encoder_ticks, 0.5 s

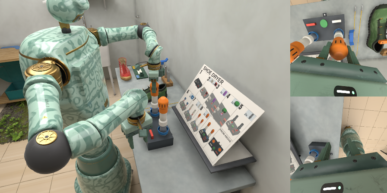R joints 85 65 -93 128 -131 101 -92, 352 -269 221, 0 0 -100, -82 -57 0, 52. L joints 95 27 -95 108 122 -103 112, 405 78 262, -1 1 -100, 3 100 1, 48. Torso joints 412. Base. Camera 443 -743 772, -9 82 -57, 100 8 -5
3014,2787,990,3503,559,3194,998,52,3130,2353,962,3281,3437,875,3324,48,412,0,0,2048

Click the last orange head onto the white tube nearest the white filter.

3015,2788,990,3504,559,3195,998,52,3135,2354,960,3282,3445,874,3323,66,412,0,0,2048
